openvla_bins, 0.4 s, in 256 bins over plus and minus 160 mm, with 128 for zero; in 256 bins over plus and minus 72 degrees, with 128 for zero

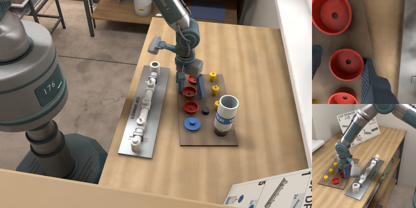R 100 -55 1077, 1 66 75, -87 -36 33, 68. Base. Camera 795, 0 -66 -75

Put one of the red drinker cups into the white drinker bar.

128 128 128 128 128 128 121 128 128 128
